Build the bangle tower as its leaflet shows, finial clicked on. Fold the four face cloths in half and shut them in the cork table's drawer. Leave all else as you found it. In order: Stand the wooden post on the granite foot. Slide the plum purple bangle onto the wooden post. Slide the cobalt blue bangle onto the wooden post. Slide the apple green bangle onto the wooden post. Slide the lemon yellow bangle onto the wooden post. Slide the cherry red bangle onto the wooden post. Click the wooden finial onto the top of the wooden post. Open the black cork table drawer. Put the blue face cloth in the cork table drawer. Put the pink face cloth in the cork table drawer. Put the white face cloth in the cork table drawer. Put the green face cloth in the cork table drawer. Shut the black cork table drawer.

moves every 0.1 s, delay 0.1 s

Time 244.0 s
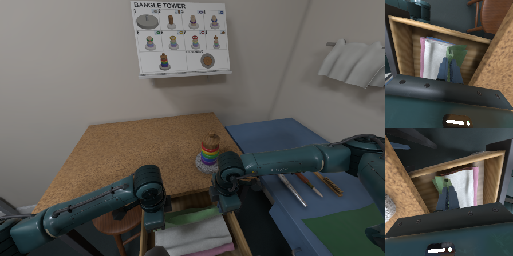C535 R525630312500600500521500402004e598561307 L475630301500600500479499598007e406589272 E488535

R502512489 L502512488e503512490
R502512489 L502511489e503511490
R502512489 L502512489499500501500e503510490
R503512489 L503512489e503510490
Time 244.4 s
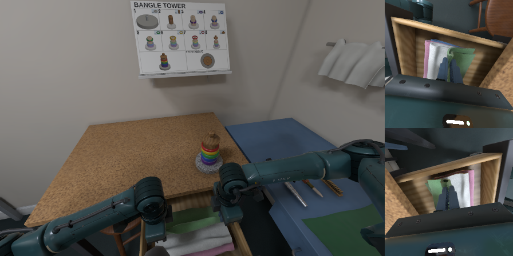C535 R526635307500600500520500402004e599563306 L476635297500600500479499598007e407594268 E488535

R503512489 L502512489e501510490
R502512490 L502512489e500509490
R502512490 L502512490e500508490
R502510491 L502511491e501507491
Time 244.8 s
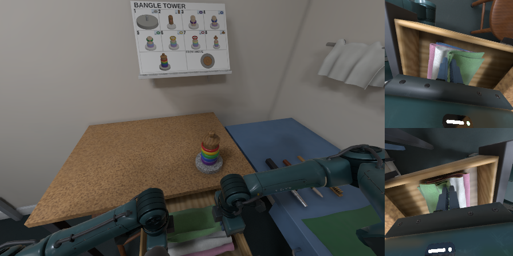C535 R527640303500600500520500402004e599566305 L477640292499600500479500598007e408598264 E488535

R502508492 L502509492e500506492
R501506495 L501506494e500504494
R501504496 L501504496e500503496
hold
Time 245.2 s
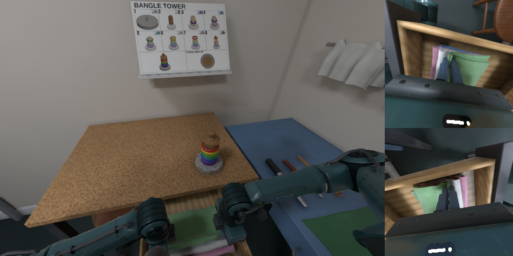C535 R528644300500600500520500402004e599568304 L477644289499600500479500598007e409600261 E488535

R500501499 L500501499
hold
hold
R501499500500500500528
hold
